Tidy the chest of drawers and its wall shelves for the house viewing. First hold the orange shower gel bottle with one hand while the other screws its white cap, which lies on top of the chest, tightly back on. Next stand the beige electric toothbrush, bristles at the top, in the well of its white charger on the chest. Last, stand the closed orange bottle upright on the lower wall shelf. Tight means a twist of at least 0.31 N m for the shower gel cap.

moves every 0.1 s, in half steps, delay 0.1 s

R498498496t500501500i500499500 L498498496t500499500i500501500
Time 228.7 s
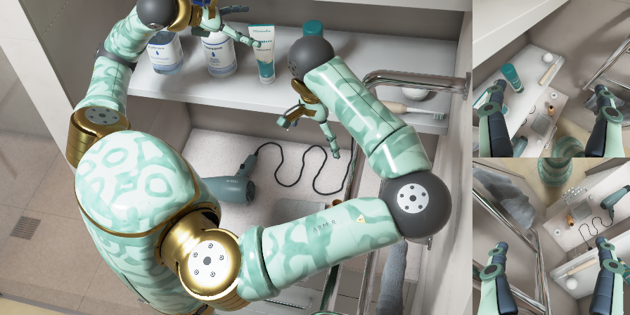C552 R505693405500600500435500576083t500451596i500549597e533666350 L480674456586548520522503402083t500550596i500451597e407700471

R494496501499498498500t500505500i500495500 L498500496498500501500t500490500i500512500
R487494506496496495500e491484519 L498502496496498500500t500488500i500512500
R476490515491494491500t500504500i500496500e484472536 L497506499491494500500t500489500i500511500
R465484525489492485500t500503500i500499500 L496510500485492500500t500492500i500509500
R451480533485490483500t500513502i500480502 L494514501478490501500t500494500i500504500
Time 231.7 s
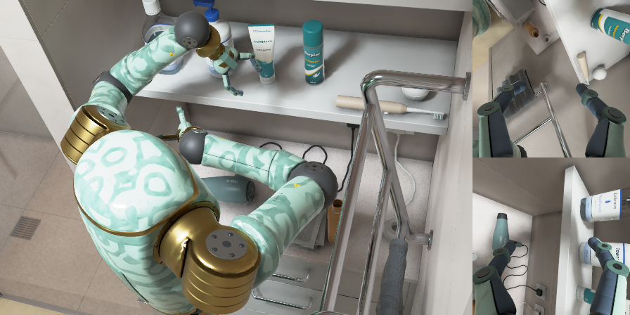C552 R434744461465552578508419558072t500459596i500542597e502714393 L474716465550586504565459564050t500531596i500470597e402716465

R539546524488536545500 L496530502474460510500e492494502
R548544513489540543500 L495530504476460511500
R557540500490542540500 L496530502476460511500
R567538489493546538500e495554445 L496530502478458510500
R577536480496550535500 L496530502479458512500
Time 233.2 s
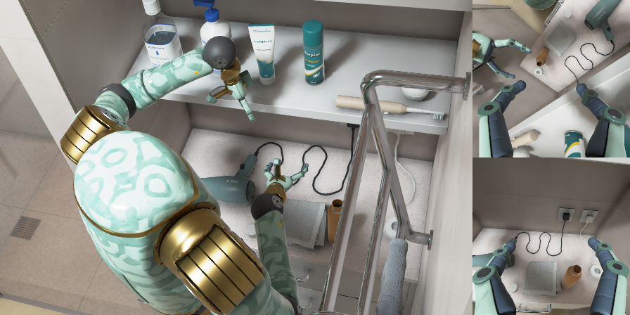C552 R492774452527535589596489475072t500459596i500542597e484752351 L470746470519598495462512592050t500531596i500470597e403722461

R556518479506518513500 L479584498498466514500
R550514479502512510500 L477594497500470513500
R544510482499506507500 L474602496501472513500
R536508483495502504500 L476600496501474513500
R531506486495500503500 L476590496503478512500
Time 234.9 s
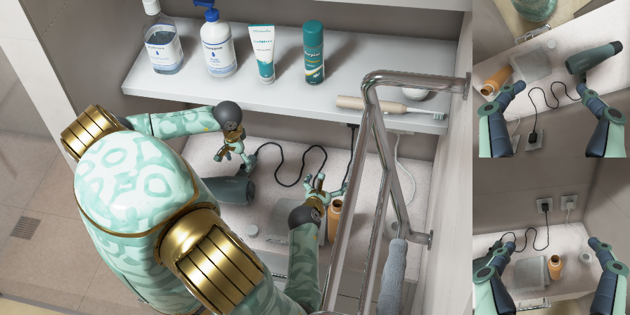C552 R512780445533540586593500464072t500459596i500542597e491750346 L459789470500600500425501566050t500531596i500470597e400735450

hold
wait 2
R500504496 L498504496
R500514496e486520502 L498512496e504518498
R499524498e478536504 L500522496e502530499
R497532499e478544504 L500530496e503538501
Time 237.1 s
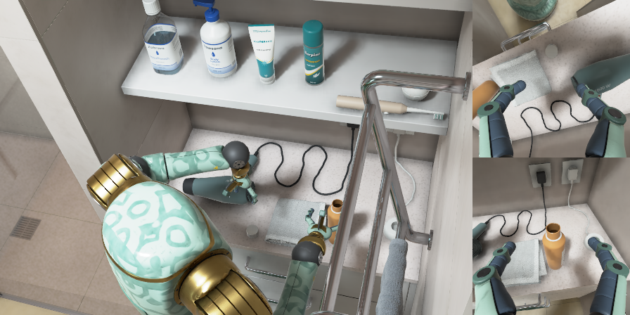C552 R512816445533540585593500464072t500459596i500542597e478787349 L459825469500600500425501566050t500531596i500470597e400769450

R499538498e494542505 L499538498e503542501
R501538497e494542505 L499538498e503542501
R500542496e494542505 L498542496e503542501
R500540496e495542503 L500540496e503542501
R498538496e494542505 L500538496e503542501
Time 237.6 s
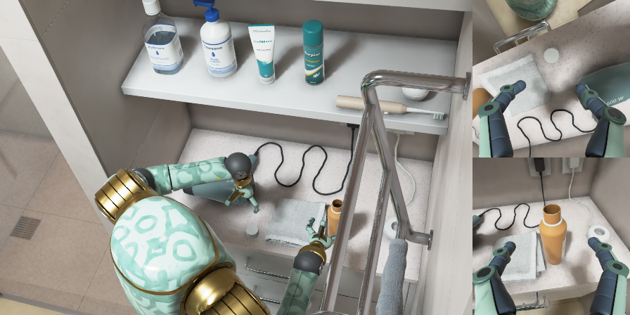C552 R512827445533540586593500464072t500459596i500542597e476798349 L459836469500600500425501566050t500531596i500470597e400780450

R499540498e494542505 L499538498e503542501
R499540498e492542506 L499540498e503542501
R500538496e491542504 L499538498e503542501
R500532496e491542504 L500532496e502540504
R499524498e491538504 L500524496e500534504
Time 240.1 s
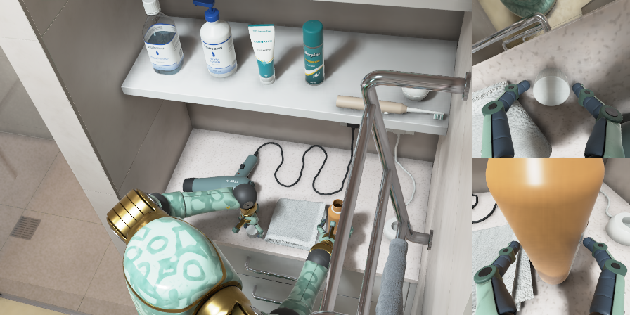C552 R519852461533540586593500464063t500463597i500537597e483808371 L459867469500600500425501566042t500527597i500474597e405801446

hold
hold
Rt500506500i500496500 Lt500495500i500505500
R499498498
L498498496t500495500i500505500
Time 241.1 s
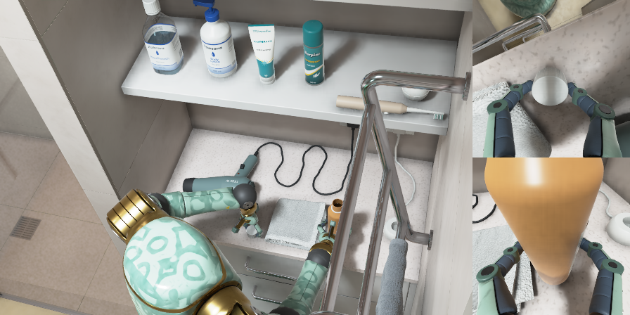C552 R519852461533540585593500464050t500469597i500530597e483808371 L459867469500600500425501566030t500520597i500479597e405801446

Rt500503500i500501500 Lt500465474i500544457
Rt500514498i500477495 Li500544457
Rt500530490i500458480 Lt500467476
Rt500539481i500450463 Li500545456
Rt500538481i500452464 Lt500469478i500546455
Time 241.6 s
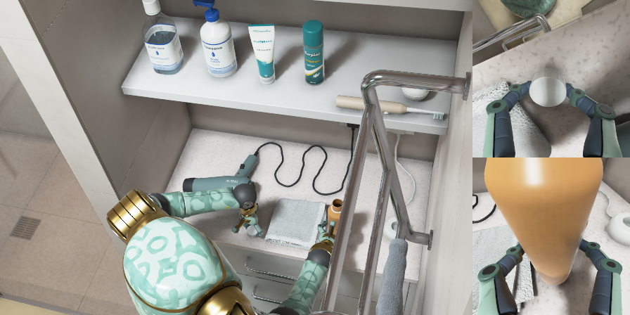C552 R519852461533540585593500464043t500472596i500527597e483808371 L459867469500600500425501566026t500516595i500479596e405801446

Rt500540478i500452461
hold
Rt500538479
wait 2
L499492498
L501484497
L505472497
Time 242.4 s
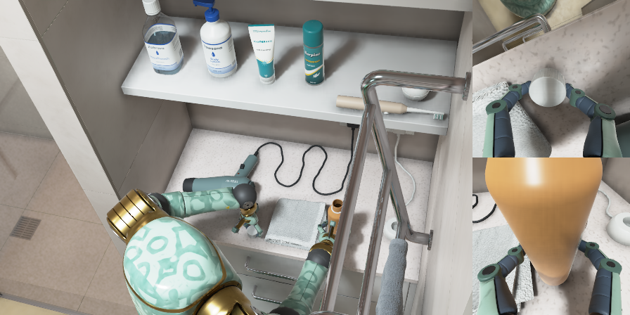C552 R519852461533540585593500464042t500473596i500526596e483808371 L459866469501600500425501566026t500516595i500479596e404801447

L514462496
L528448494
L541434492
L556426492501498502500
L570422490
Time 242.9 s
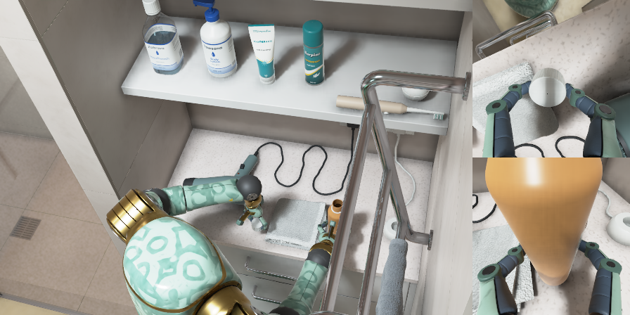C552 R519852461533540585593500464042t500473596i500526596e483808371 L466854469500600500425500566026t500516595i500479596e408799450

L580422487
L588422486
L593426486e588474515
L594432485502498499500e594466512
L596434484e597458506
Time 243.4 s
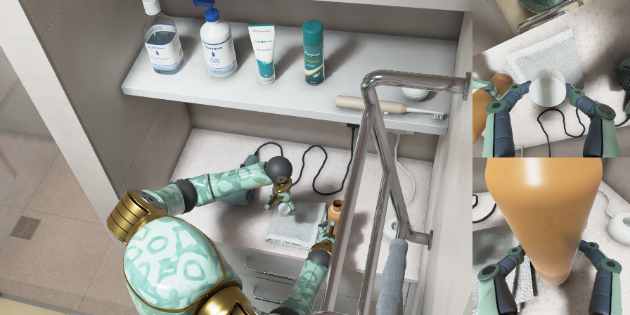C552 R519852461533540585593500464042t500473596i500526596e483808371 L486836466500600500424500565026t500516595i500479596e425796453

L598438484e600448502
L590446485
L580458487
L563474489
L547488492499498498500
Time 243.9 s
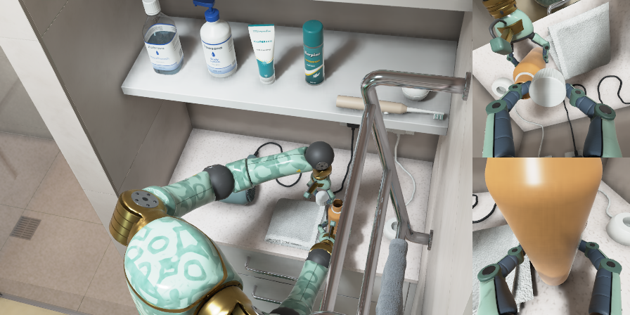C552 R519852461533540585593500464042t500473596i500526596e482808371 L513821463500600501424499565026t500516595i500479596e452782450

L528502494
L515510495500500500500
L505514496
L501510497
L497506499
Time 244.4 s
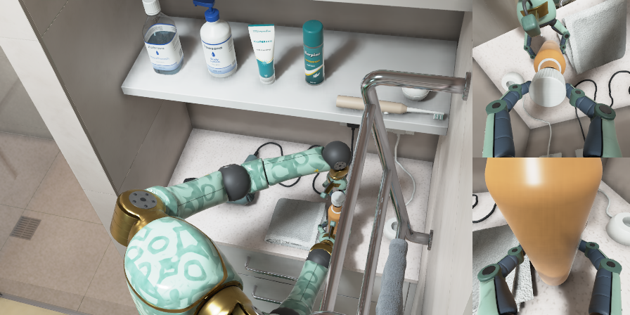C552 R519852461533540586593500464042t500473596i500526596e482808371 L519822462500600500423500564026t500516595i500479596e457780447

hold
hold
Lt500469479i500545454
hold
hold
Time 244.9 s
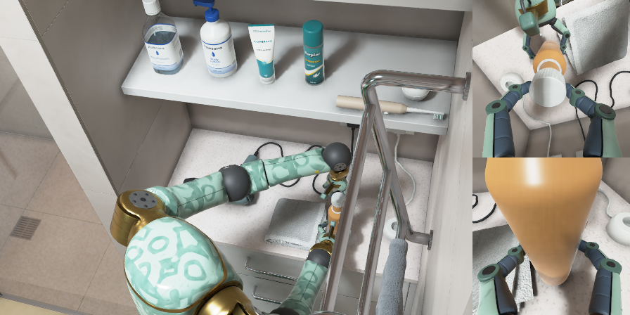C552 R519852461533540585593500464042t500473596i500526596e482808371 L519823462500600500423500564026t500516595i500479596e457780447

L496498495
hold
L497498497
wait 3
L498502496
L498508496498500501500
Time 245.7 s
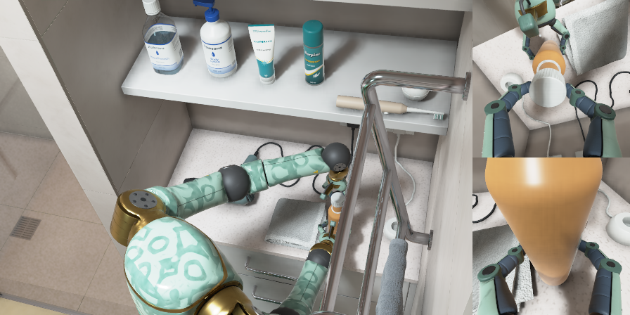C552 R519852461533540586593500464042t500473596i500526596e482808371 L518823462500600500423500564026t500516595i500479596e456780448

L498508496
L498506496
L498504496
L497506497
L497506497
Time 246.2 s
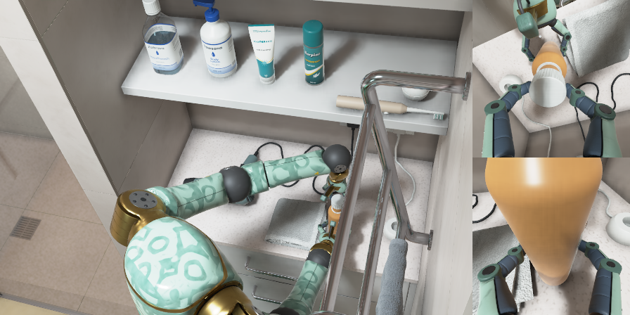C552 R519852461533540586593500464042t500473596i500526596e482808371 L519825462500600499423500564026t500516595i500479596e457781447

L498508496
L498508496
L498508496
L498508496
L498508496
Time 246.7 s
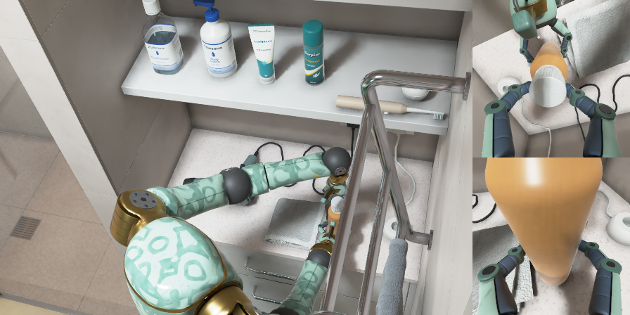C552 R519852461533540586593500464042t500474596i500526596e482808371 L519828462500600499423500564026t500516595i500479596e457781446

L497506497
L497496499i500544458
L497496499
hold
hold
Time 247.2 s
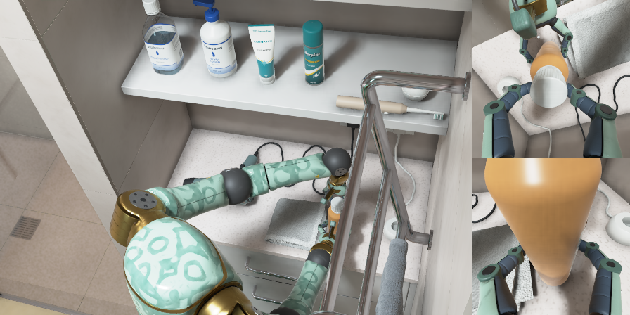C552 R519852461533540586593500464042t500473596i500526596e483808371 L519828462500600499423500564026t500517595i500479594e457781446

hold
hold
L497498499499528498500
L499498498499558498500
L499498498500584500500
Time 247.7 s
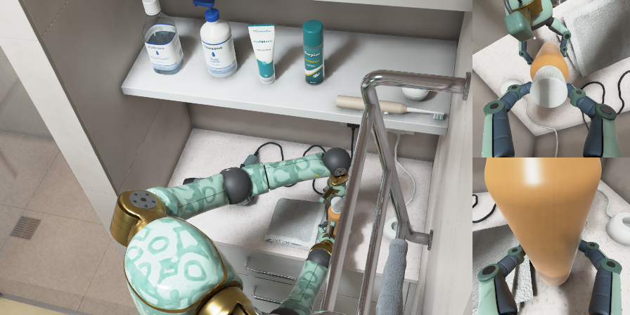C552 R519852461533540585593500464042t500474596i500526596e482808371 L519828462500600499438501578026t500517595i500480594e457781447

L498498496500600500500
L498498496501610497500
L499498498501612497500
L499498498500612500500
L498498496500612500500
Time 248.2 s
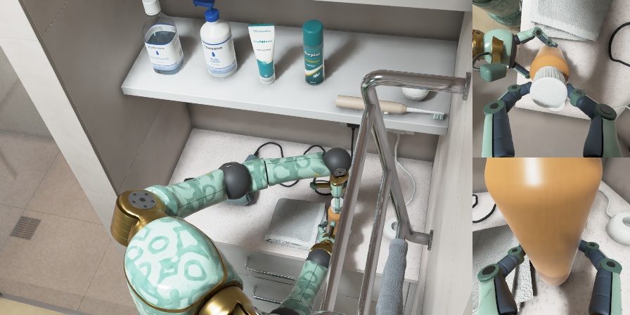C552 R519852461533540585593500464042t500474596i500526596e482808371 L519828462500600499530501595026t500517595i500480595e457778448

L499500494499612498500
L497498495499612498500
L498498496500612500500
L498500496502612499500
L497500495500612500500
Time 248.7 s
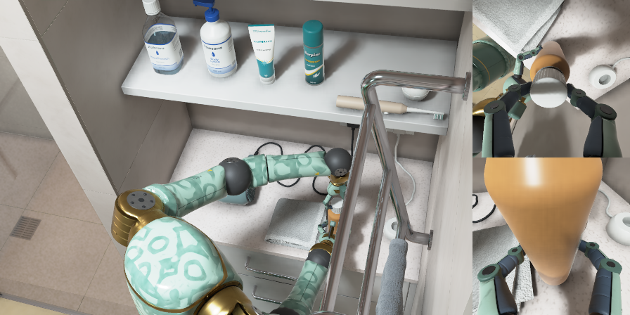C552 R519852461533540585593500464042t500473596i500526596e482808371 L519829462500600499597500524026t500517595i500480594e458776450

L496498495500612500500
L496498495500612500500i500544459
L496500495499612498500
L496500495499612498500e504500498
L497498497502612499500
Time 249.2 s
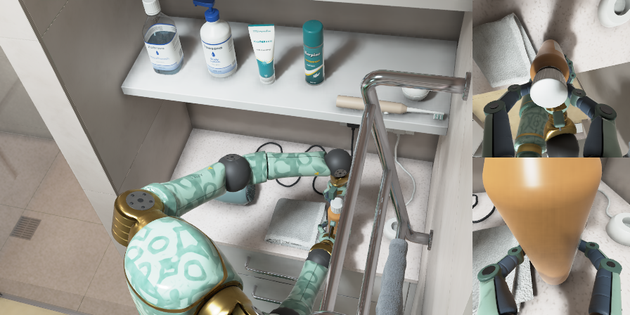C552 R519852461533540585593500464042t500473596i500526596e482808371 L519829462500600499571499430026t500517595i500480594e458774451

L496500495502612499500
L497500497500612500500
L495500498500612500500
L495500498499610498500
L495498498499600498500
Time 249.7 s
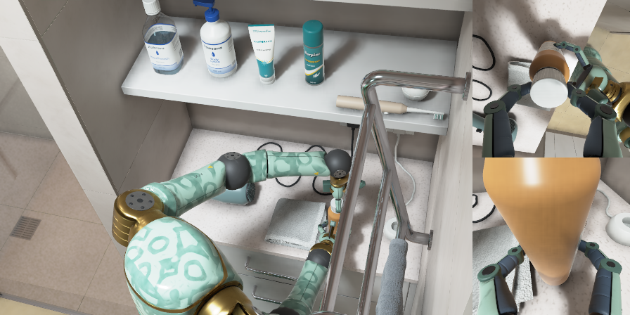C552 R519852461533540585593500464042t500473596i500526596e482808371 L519829461500600499477499403026t500517595i500480594e457773452

L495498498502586499500
L497500497502566499500
L497500497500548500500
L497498497500526500500
hold
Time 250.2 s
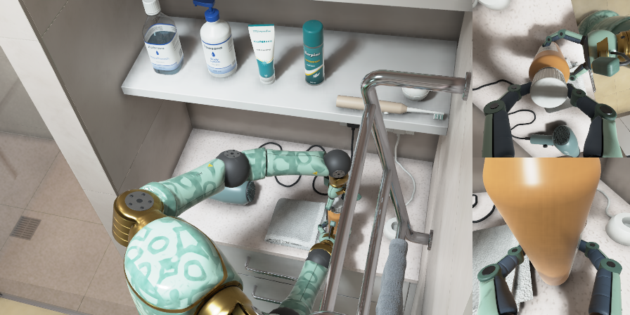C552 R519852461533540585593500464042t500473596i500526596e482808371 L519829461500600499431499428026t500517595i500480594e457772452

hold
L497500499500510500500
L497500497500518500500
L497498497500522500500
L497500499500522500500
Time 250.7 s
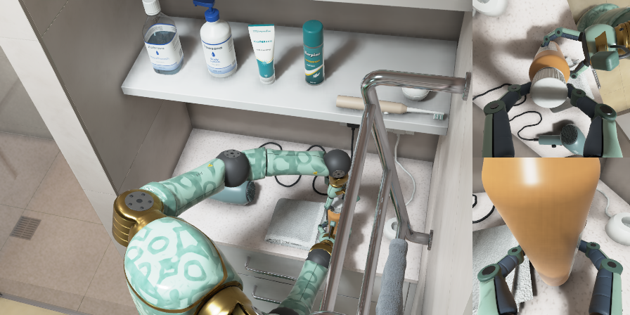C552 R519852461534540585593500463042t500473596i500526595e482808371 L518829461500600499424499436026t500517595i500480594e457772452

Rt500539479i500452464 L497500499500514500500
hold
hold
L497500497500506500500
L498500496500508500500
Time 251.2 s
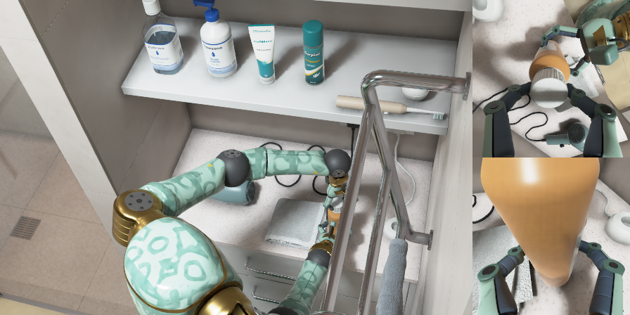C552 R519852461534540585593500463042t500473596i500526594e482808371 L518829462500600499420499440026t500517595i500480594e457772452

L498500496500508500500
L497500497502508499500
hold
hold
Lt500467478i500545460
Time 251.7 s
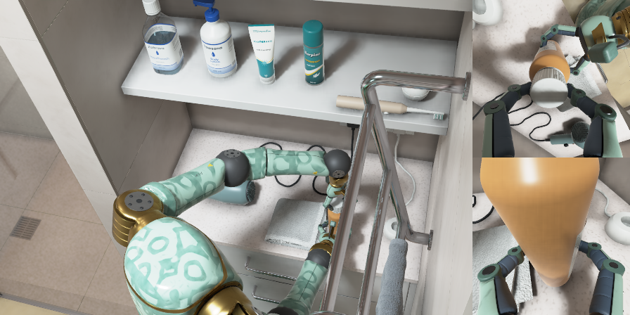C552 R519852461534540585593500463042t500473596i500526594e482808371 L518829462500600500418500443026t500517595i500480594e457772452

hold
Lt500473485i500540473
Lt500490497i500519494
Lt500501500i500499500
Lt500503500i500497500
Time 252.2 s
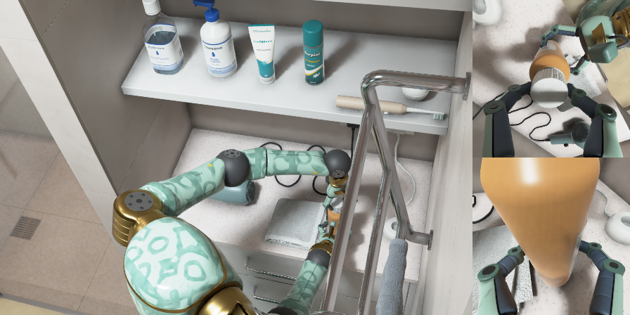C552 R519852461534540585593500463042t500474596i500526594e482808371 L519829462500600500418500443029t500518595i500479595e457772452

Lt500504500i500496500
Lt500512501i500490501
Lt500512501
Lt500508500i500495501
Lt500502500
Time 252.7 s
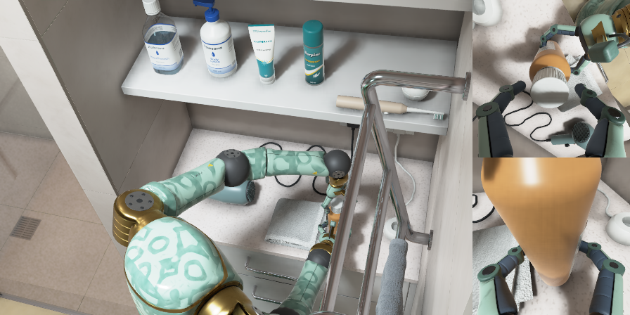C552 R519852461533540585593500464042t500474596i500526594e482808371 L518829462500600500417500444052t500531596i500469596e457772452

hold
hold
L498496496
hold
L498492496
Ri500451466 L497486497
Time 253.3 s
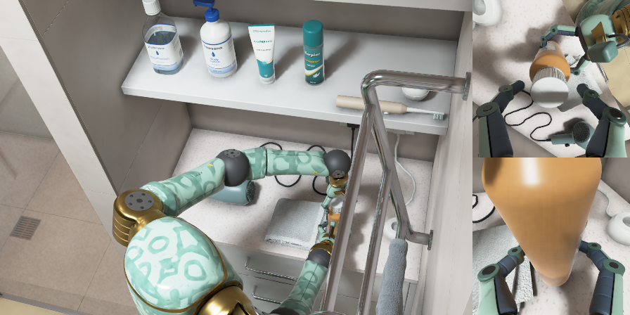C552 R519852461533540586593500464042t500474596i500526594e482808371 L519829462500600500417500444051t500531596i500469596e457772452

L496476495
L497468493499500498500
L494458487501498497500
Rt500537479i500450464 L490450478501496497500e483492516
R499494498 L486438469502496495500
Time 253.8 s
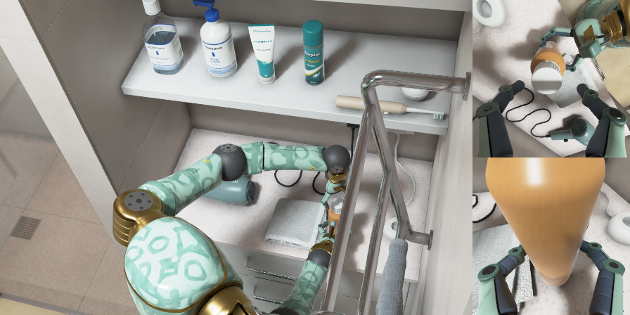C552 R519852461533540586593500464042t500475595i500528595e482808371 L518823461501600500417501444051t500531596i500469596e455769455

R498490496 L485428463503494492500
R498486496 L481420454502492490500
R500484496 L478418446501492488500
R506480493500498500500 L474416439503490488500
R512474488503494501500 L474414435502490486500
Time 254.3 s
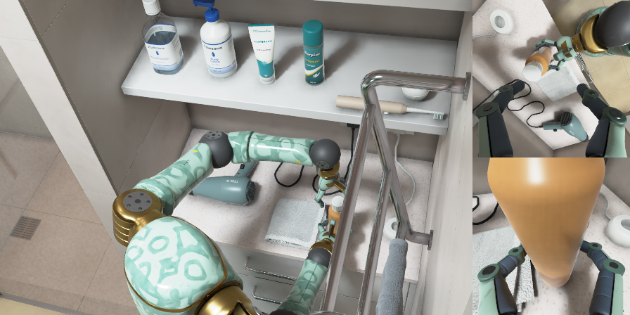C552 R519850461533540585593500464042t500475595i500528595e482808370 L514804451508600502421508439051t500531596i500469596e448765462

R518468483503492503500 L481414438500488487500
R520466477503490503500 L487416447500488485500
R520462476503490503500 L497416464498486481500
R518460472503490501500 L507418481495486480500
R514458469501492502500 L519420502493484479500
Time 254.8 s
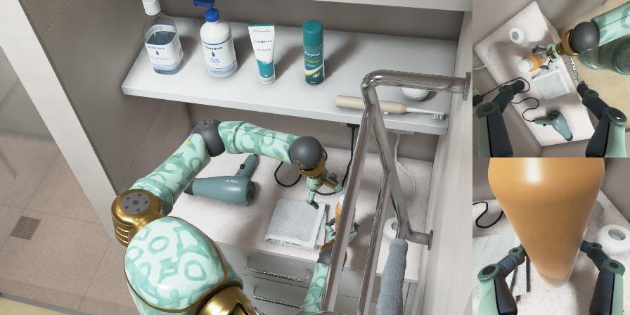C552 R524842456525539589596503472042t500475595i500528595e493809359 L510779437524597504432520430051t500531596i500469596e447755464

R511458466501492502500 L531422519491482476500
R502456466 L543424537488482475500
R494454468 L553426553486482474500
R487454471499500498500 L560426565480482472500
R482454475498502496500 L564426572480482472500
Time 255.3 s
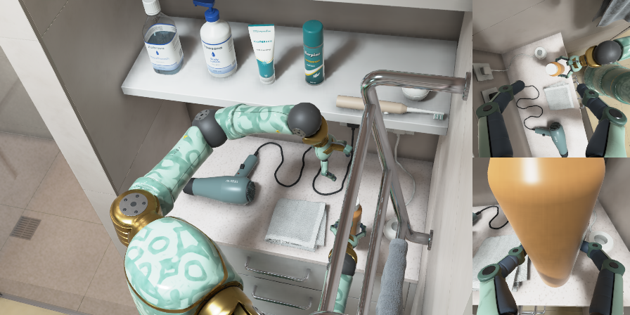C552 R525831448521538590597504476042t500475595i500528595e495810348 L522759446545589499449525417051t500531596i500469596e449748464

R482456475498504496500 L564430572480482472500
R482456475499506498500 L562432568479484474500
R485460476499504498500e490504487 L556438560481486478500
R486466480499504498500e496502491 L548446551484488479500
R488472483 L537458542485490483500
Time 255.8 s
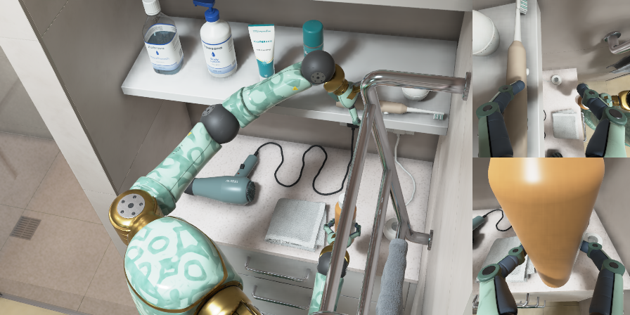C552 R521821442524539589596501473042t500475595i500528595e490812345 L538743462563577492466518408051t500531596i500469596e456741459

R490478487499502498500 L528466533488494488500
R491482491 L519474522491496491500
R492488493 L510484513495496494500
L503494505
hold
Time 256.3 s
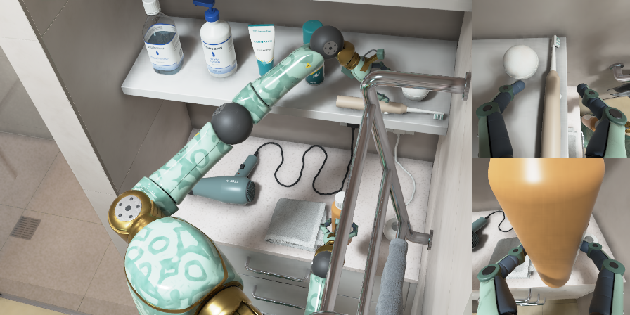C552 R519816440526540588596500472042t500475595i500528595e489813343 L546734471572568488473512404051t500531596i500469596e464729448

R499498498
hold
hold
hold
R497498499
R496498500
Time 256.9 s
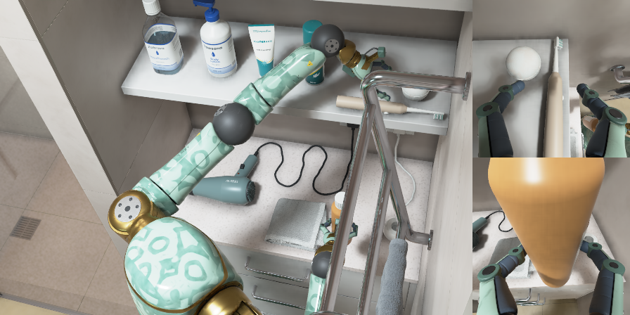C552 R519816440526540588596500472042t500475595i500528595e489813343 L546734471572568488473512404051t500531596i500469596e464729448

hold
hold
hold
L497510495t500495500i500506500
L503524492
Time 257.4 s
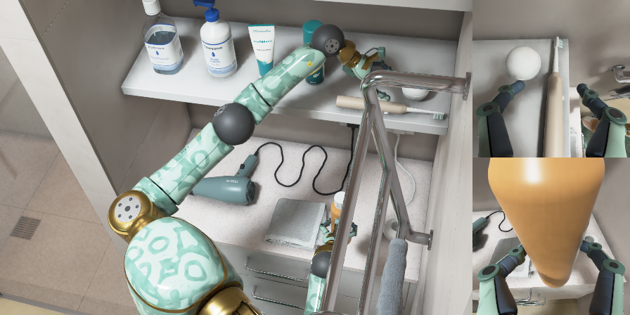C552 R519816440526540588596500472042t500475595i500528595e489813343 L547734471572568488473512404051t500531596i500469596e464729448

L507540492
L507550492t500496500i500508500
L506550493t500484497i500523494
L502546495t500494499i500509499
L497532495t500504500i500493501
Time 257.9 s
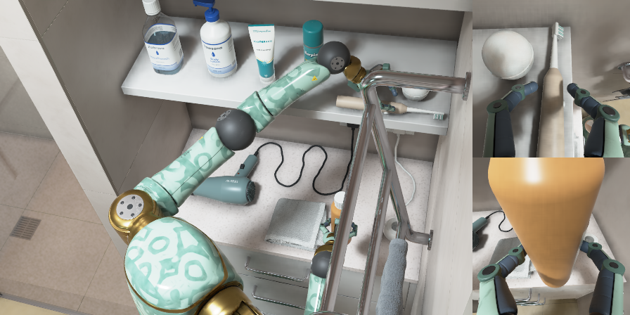C552 R519816440526540588596500472042t500475595i500528595e489813343 L550746470572568488473512404020t500518595i500486594e464737450

L496518495t500509502i500487503
Li500490502
L497502495i500495501
Li500498500
Li500501500
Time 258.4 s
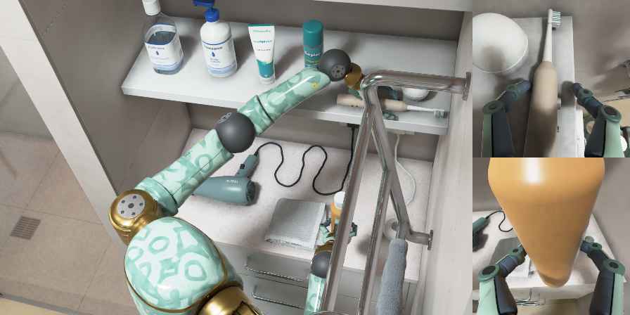C552 R519816440526540588596500472042t500475595i500528595e489813343 L550750470572568488473512404041t500525597i500474597e463741452

hold
hold
L494498496
L492498497
hold
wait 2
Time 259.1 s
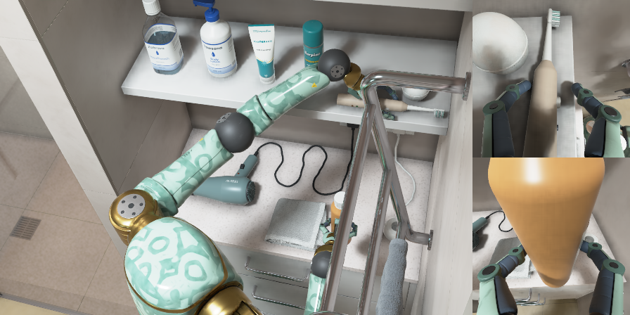C552 R519816440526540588596500472042t500475595i500528595e489813343 L549750470572568488473512404040t500526597i500475597e463742452

Lt500495500i500505500
L496500495
Lt500495500i500505500
Lt500494499i500500499
Lt500494500
Lt500494500
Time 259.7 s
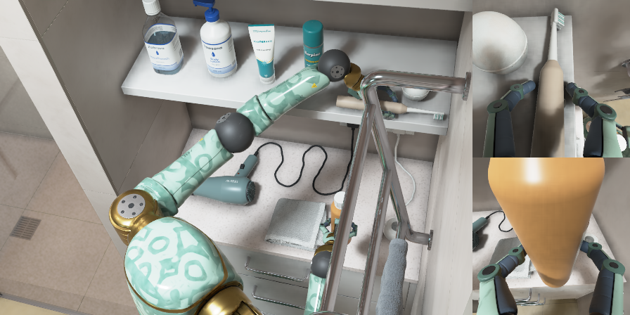C552 R519816440526540588596500472042t500475595i500528595e489813343 L549750470572568488473512404028t500518596i500479597e463742453

Lt500495500
Lt500494499i500499500
Lt500498499i500501500
Lt500495498i500509499
Lt500493497i500515497
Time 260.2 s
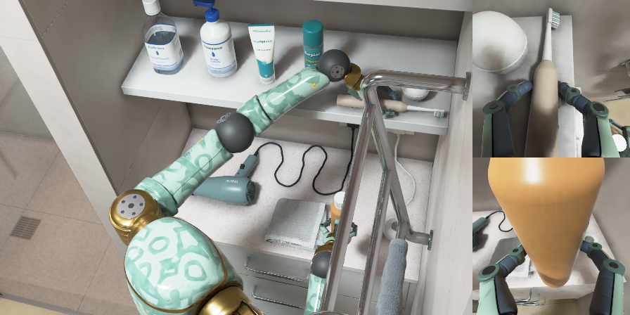C552 R519816440526540588596500472042t500475595i500528595e489813343 L549750470572568488473512404025t500512596i500476597e463742453

Li500513497
Lt500492497
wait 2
L495492498497498499500
L494484501496496500500
L492472506493494499500
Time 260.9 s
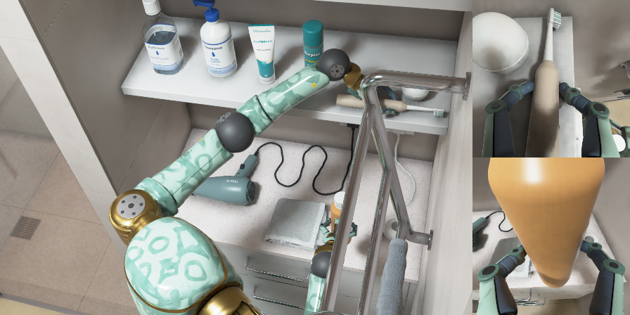C552 R519816440526540588596500472042t500475595i500528595e489813343 L549749471572568488474510404023t500512596i500479596e463741452

L489460509488490499500
L486452513488484499500
L482448517488478499500
L477450522492472497500
L474452525495466498500
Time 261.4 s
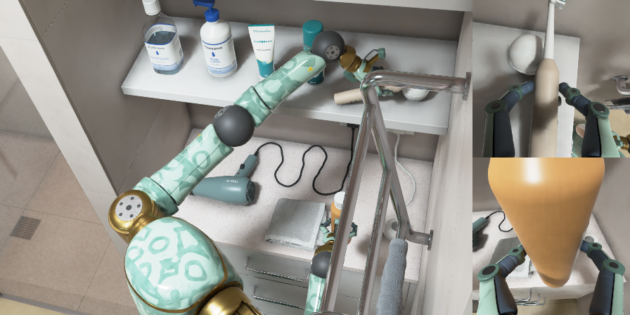C552 R519816440526540588596500472042t500475595i500528595e489813343 L547737476575566494491501400023t500512596i500479596e462733451

L469456528499460498500
L465460525501456497500
L461466525500452496500
L457468522500446496500e477500522
L455470516501442497500
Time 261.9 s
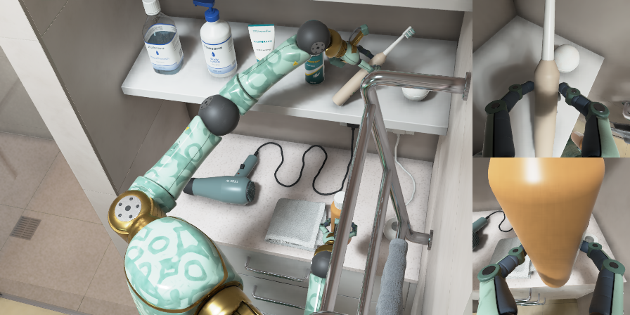C552 R519816440526540588596500472042t500475595i500528595e489813343 L538727484573564525532500405022t500512596i500479596e454732458

L457474511501442497500
L459478506501442497500
L460480499501442497500
L463480495501446497500
L468480493503454497500
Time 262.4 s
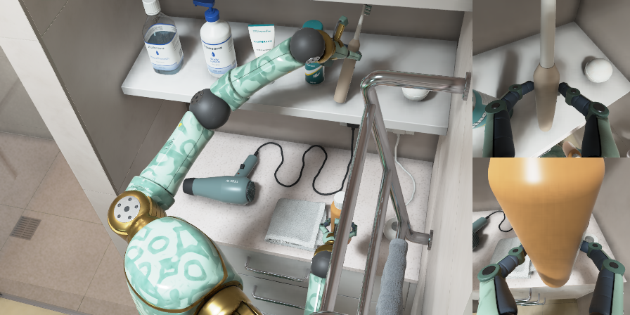C552 R519816440526540588596500472042t500475595i500528595e489813343 L528722487554562557572500431022t500512596i500479596e451729459

L477480493504466498500
L484480494502478499500
L491482495500488500500
L494488496
L497494497
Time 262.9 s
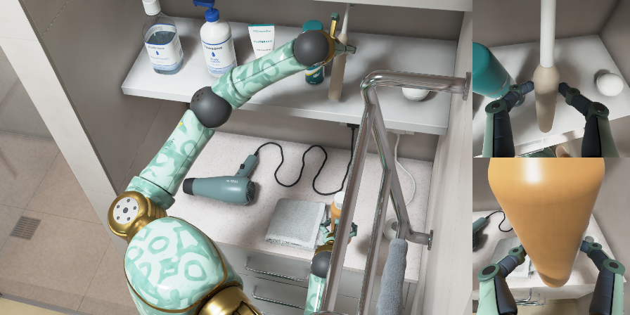C552 R519816440526540588596500472042t500475595i500528595e489813343 L524717486540561569586500450022t500512596i500479596e453725456

hold
hold
hold
hold
hold
